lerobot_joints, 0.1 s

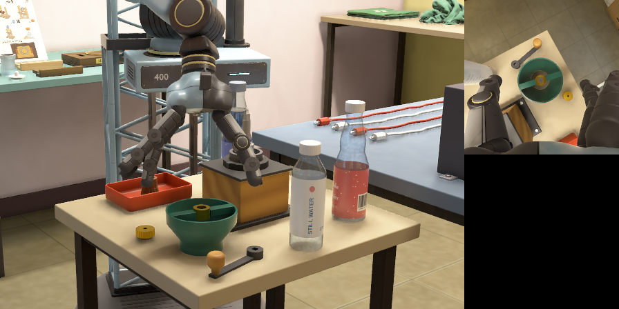R joints 53 58 66 105 89 -46 -24, 835 -123 939, 47 -10 -88, -18 -98 1, 152, tips 0 -91 176, 30 124 158, 0 90 178, -30 124 157. Torso joints 495. Camera 2004 -420 1318, -92 28 -27, 28 96 1
{"j1.pos": 52.6, "j2.pos": 58.1, "j3.pos": 65.5, "j4.pos": 104.7, "j5.pos": 88.8, "j6.pos": -46.3, "j7.pos": -24.2, "grip.pos": 100, "thumb_x.pos": 0.0, "thumb_y.pos": -91.5, "thumb_z.pos": 175.7, "index_x.pos": 30.3, "index_y.pos": 123.5, "index_z.pos": 158.1, "middle_x.pos": 0.0, "middle_y.pos": 89.6, "middle_z.pos": 177.9, "ring_x.pos": -30.3, "ring_y.pos": 124.4, "ring_z.pos": 156.9, "t1.pos": 494.8}

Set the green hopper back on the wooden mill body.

{"j1.pos": 52.3, "j2.pos": 58.6, "j3.pos": 64.5, "j4.pos": 104.9, "j5.pos": 85.7, "j6.pos": -45.1, "j7.pos": -21.6, "grip.pos": 100, "thumb_x.pos": 0.0, "thumb_y.pos": -90.6, "thumb_z.pos": 176.1, "index_x.pos": 30.3, "index_y.pos": 125.5, "index_z.pos": 155.9, "middle_x.pos": 0.0, "middle_y.pos": 89.0, "middle_z.pos": 178.1, "ring_x.pos": -30.3, "ring_y.pos": 124.5, "ring_z.pos": 156.8, "t1.pos": 494.8}
